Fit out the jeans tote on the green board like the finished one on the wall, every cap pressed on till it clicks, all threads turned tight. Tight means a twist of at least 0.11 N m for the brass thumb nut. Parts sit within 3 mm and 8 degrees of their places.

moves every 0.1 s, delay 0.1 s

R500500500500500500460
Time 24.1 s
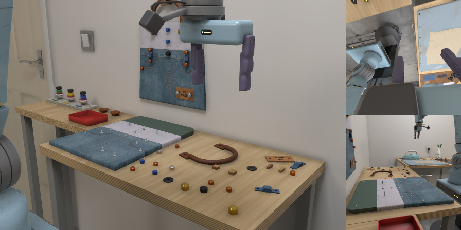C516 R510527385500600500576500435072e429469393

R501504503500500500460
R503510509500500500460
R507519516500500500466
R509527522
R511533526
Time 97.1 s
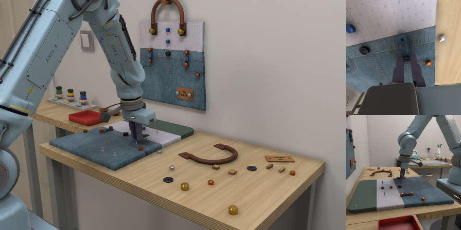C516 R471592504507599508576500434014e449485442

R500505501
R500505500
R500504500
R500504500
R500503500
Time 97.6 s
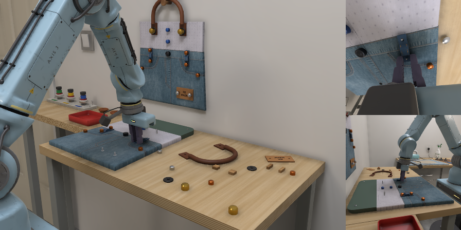C516 R471594504507599508576500434014e450486444

hold
hold
R500501500500500500510
hold
hold
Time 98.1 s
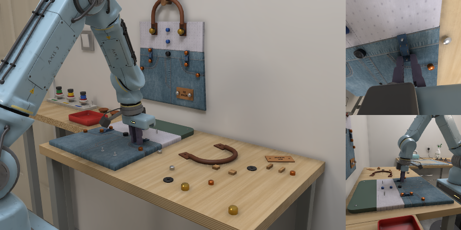C516 R471595504507599508576500435016e450487444

hold
hold
hold
R500499500
R500497501
R500489501
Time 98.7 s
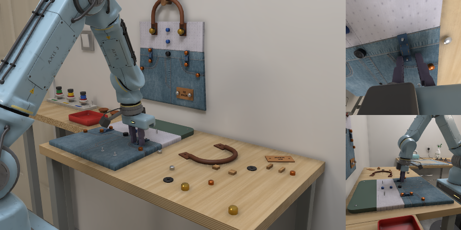C516 R471595504507599508576500434024e450487444

R502482498
R511481486499500500500e502491481
R521486474499499501500
R529493465499500502500
R531498462498500501500
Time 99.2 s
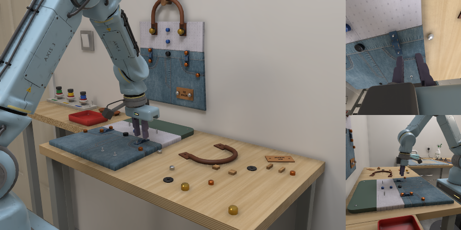C516 R476587498507599508576500435024e450483437

R532500462498500501500
R533500461499500501500
R533500461499500501500
R532500461498500501500
R532500461498500501500
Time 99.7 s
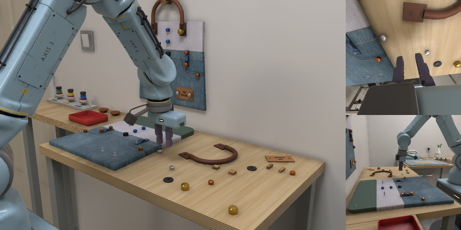C516 R494587477504600505576500435024e456482424

R533500461498500501500
R533500461498500502500
R533501460
R531503463499500501500e515507480
R529506465498500501500e517509482
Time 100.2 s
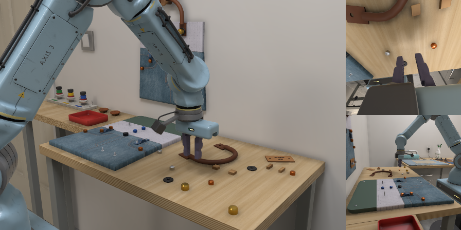C516 R511587455501600502576500435024e463483413

R520514476
R511521487
R504521496
R501516499
R500512500
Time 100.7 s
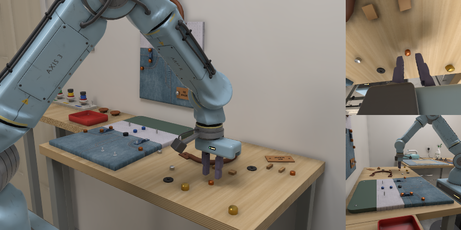C516 R521595443500600500576500435024e471489409

R500508500
R499505500
hold
hold
hold
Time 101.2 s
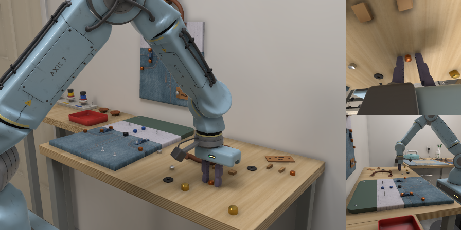C516 R521599443501600500576499435024e473490409

hold
R500500500500500500476
hold
hold
hold
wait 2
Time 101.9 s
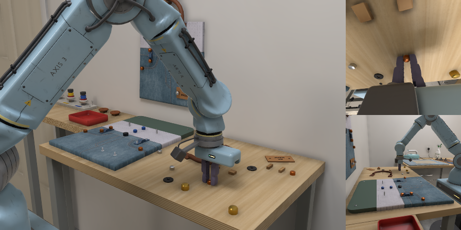C516 R521599443501600500576499435013e473490409

R500495500
R500486500
R496477505
R489471514
R480476525
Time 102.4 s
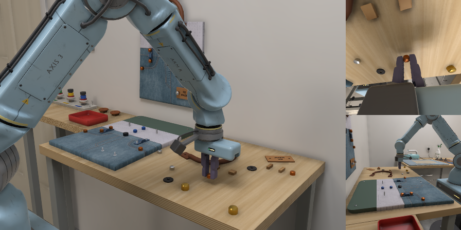C516 R520593444501600500576500435013e470488409

R472488534
R467498540
R466500541
R466500540
R466501541
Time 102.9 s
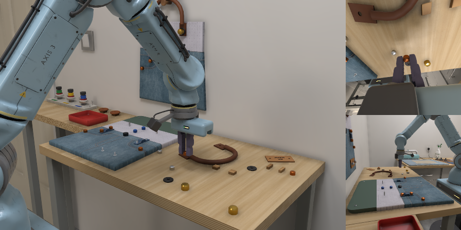C516 R505587463501600500576499435013e461483418

R466500541e492501520
R466500541
R466500541
R466500541
R468500539
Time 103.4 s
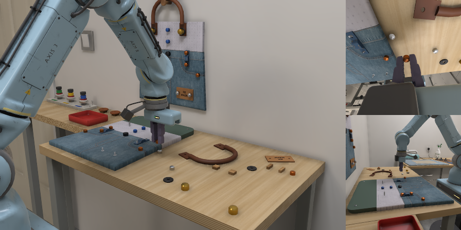C516 R486587485501600500576499435013e455483430

R470500536
R476503529
R484508519
R493509509
hold
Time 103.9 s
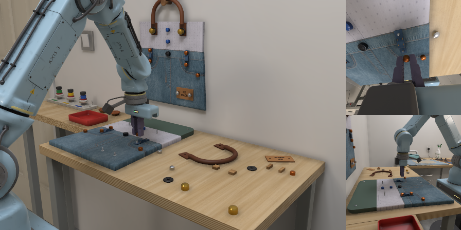C516 R472588503501600500576499435013e451486442

hold
hold
R500500500
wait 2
R500504500
R500507500
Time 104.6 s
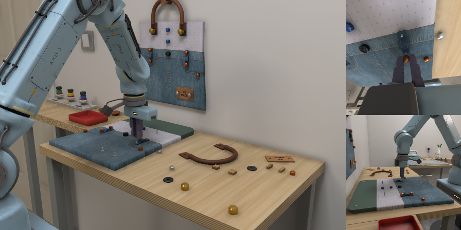C516 R471590503501600500576500435013e452487443

R500508500
R500506500
R500506500
R500506500
R500507500
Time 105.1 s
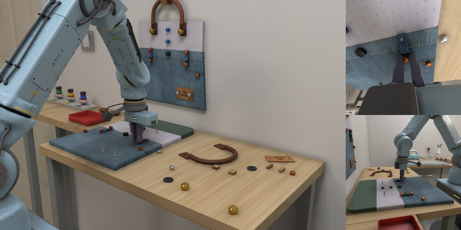C516 R471594504501600500576500435013e453488445

R500508500
R500511499
R500513500
hold
R500514500
hold
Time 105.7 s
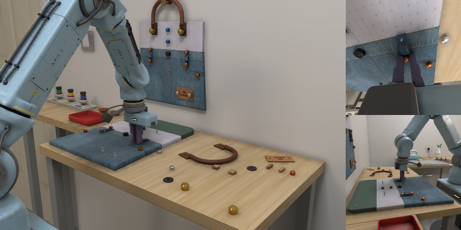C516 R471594503502600501576499435013e453489445

hold
R500508500
R500503500500500501510
R500502500500500501500
hold
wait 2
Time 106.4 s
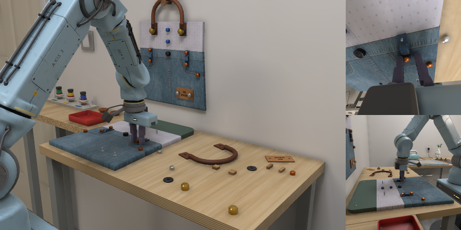C516 R471594504501600500576500435023e453489445

hold
hold
R500494500
R499487501500500500503
R501480500
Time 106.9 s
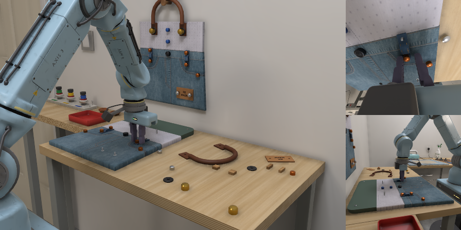C516 R471593504500600500576500435023e453488445

R506477497500498500500
R521483490500495500500e508496484
R536492483500491500500
R545499479500489500500
R545501479500489500500
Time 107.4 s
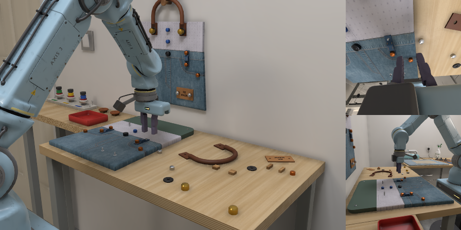C516 R482585498500600500582500442026e455486438

R546502478500489500500
R546502478500489500500
R545501478500489500500
R546501478500489500500
R546501477500489500500
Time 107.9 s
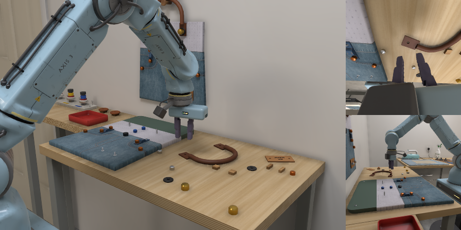C516 R508585486500600500592500461026e467490430

R545502478500489499500
R545502478500489499500
R546501478500489500500e524518486
R546501478500489500500e524520487
R547501478500489500500e522522489
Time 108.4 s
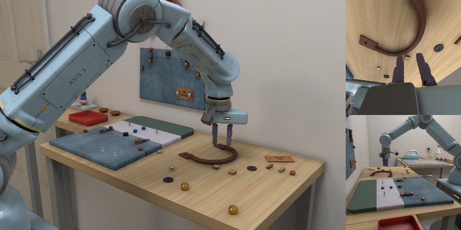C516 R533586473500600500598500482026e479498422

R545501479500489499500e521523491
R545501478500489499500
R546501478500489500500
R546502478500489500500
R544505479500489500500
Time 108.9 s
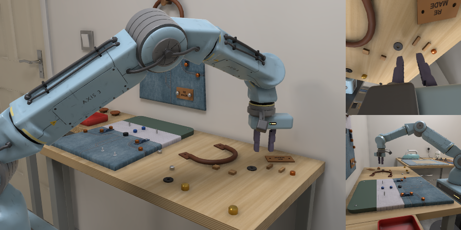C516 R558586461500600500600500503026e491512418

R540508480500490500500
R528515487500493499500
R515521493500496499500
R506520498
R502517500
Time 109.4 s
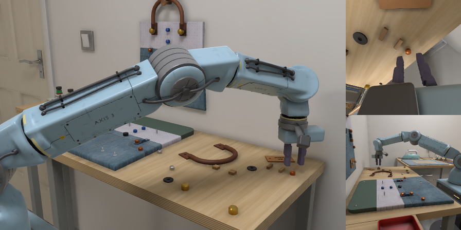C516 R573594453500600500599500516026e500529419

R500512500
R499508500
R500505500
hold
hold
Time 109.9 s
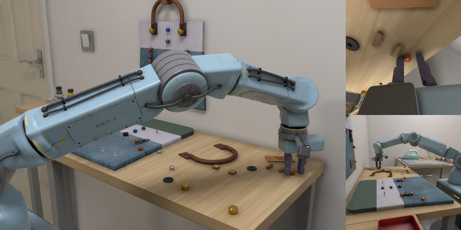C516 R574599453501600500599499516026e501532419

hold
hold
R500500500500500500475
hold
hold
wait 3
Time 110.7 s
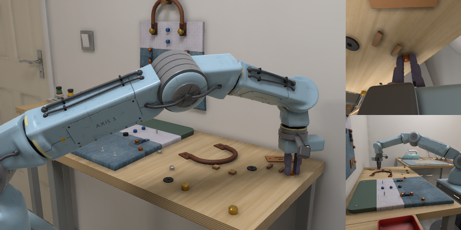C516 R574599453501600500599499516013e501532419

R500495500
R500486500
R494477504500501500500
R485471509500504500500
R473475516500507500500
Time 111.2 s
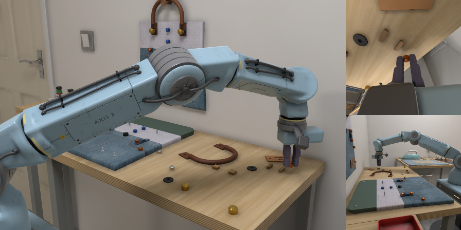C516 R572592454501600500599499515013e500529419

R462488522500510500500e482465498
R456498526500511500500
R455500526500512500500
R455499527500512501500
R455499527500512501500
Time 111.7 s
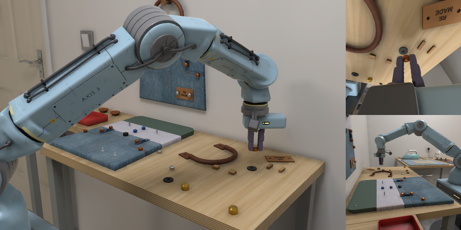C516 R550587467501600500600499495013e490511420

R455500527500512500500
R454500527500512500500
R454500527500512501500
R455500527500511501500e482487513
R455500527500511500500e482488514
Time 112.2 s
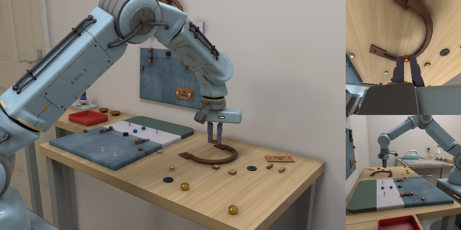C516 R525587482500600500596500472013e478499427

R454500527500512500500e480488516
R455500526500512500500e479490517
R455500527500512500500e479491518
R455500527500512500500
R455499527500512500500
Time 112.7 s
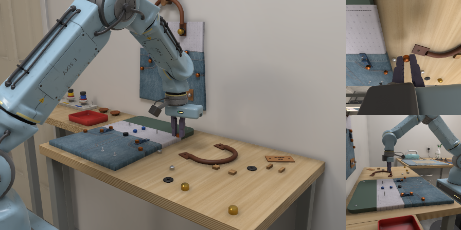C516 R500587498501600500587499451013e467493436

R456500526500511501500
R459500524500510501500
R468503519500508500500
R480507512500505500500
R491509506500503500500
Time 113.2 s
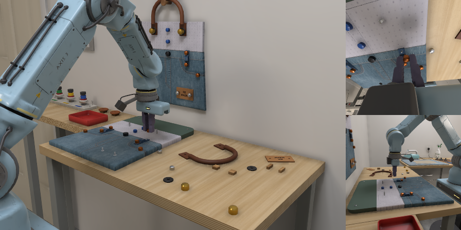C516 R479588510501600500577500436013e456491446

hold
hold
hold
hold
hold
R500504500
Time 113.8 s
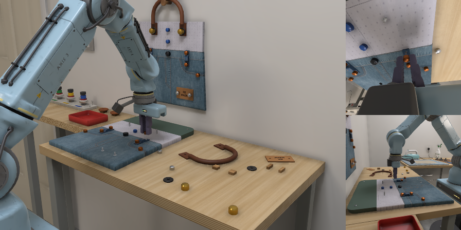C516 R478590511501600500576500435013e456492448

R500507500
R500508500
R500507499
R500506500
R500506500
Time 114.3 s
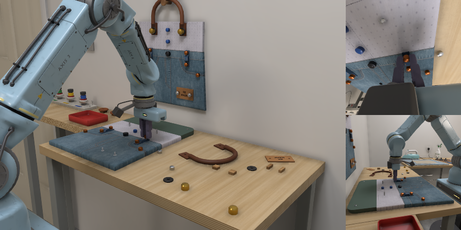C516 R478593511501600500576500435013e456493449

R500506500
R500508500
R500512500
R500514500
hold
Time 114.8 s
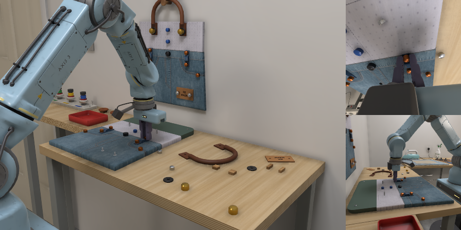C516 R478594511501600501576499435013e457494450

hold
R500508500
R500503500500500501510
R500502500500500501500
hold
hold
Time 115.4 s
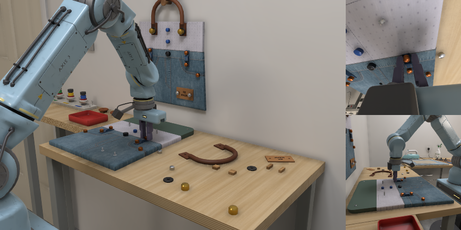C516 R478594511501600500576499435022e457494449

hold
hold
R500494500
R499487501500500500528
R501479500500501500500
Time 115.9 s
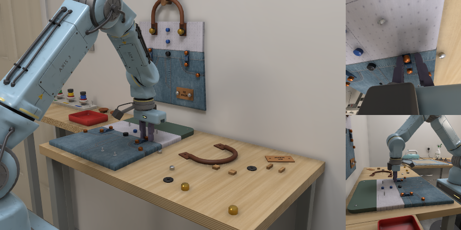C516 R478594511500600500576500435023e457493449

R508477498500502500500
R525483493500507499500e506498489
R541493489500511499500
R549500486501513499500
R550502486501514498500
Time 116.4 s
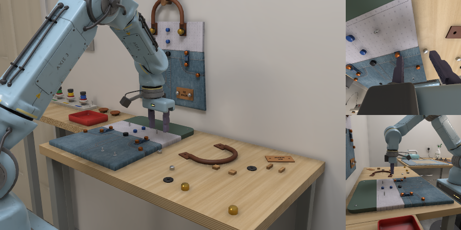C516 R488585508502600500569499428051e458492444

R551502485501515498500
R551502486501515498500
R551501485501514498500
R551502485500514499500
R551502485500514498500
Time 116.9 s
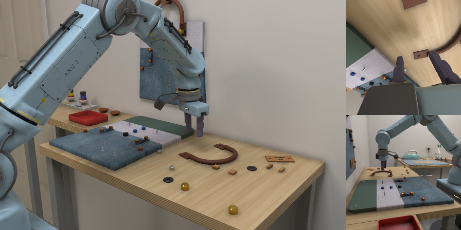C516 R515585500505600501547499412051e468497442

R550501486501514498500
R551501485501515498500
R552502485501515498500
R551502486501514498500
R549502486501513498500
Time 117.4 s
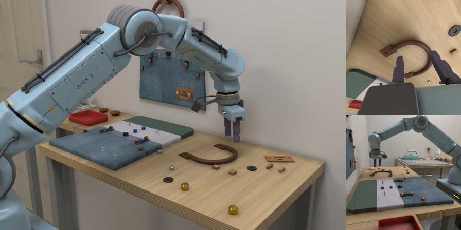C516 R544586492508600500520499402051e480509442

R546504487501513498500
R543506488500512499500
R533512491500509499500
R521520494501505499500
R511521497501502499500
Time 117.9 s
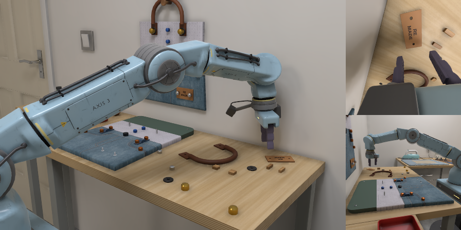C516 R567589485510599499498499400051e492530444

R505519500500501499500
R502513501
R501510500
R500506500
hold
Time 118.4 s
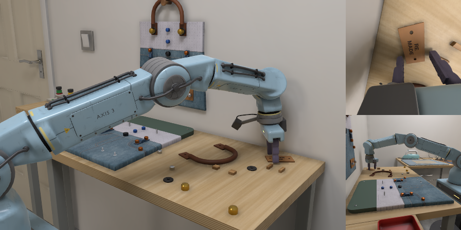C516 R570598484511599499496500400051e494537445

hold
R500500500
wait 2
R500500500500500500460
R500500500500500500460
R500500500500500500460
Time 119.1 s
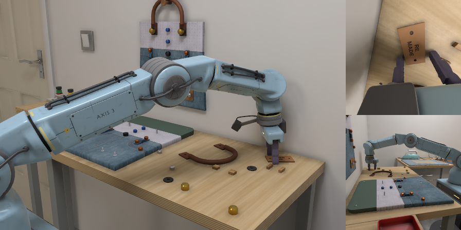C516 R570599484511599499496500400050e494537445

R500500500500500500460
hold
hold
R500498500
R500491500
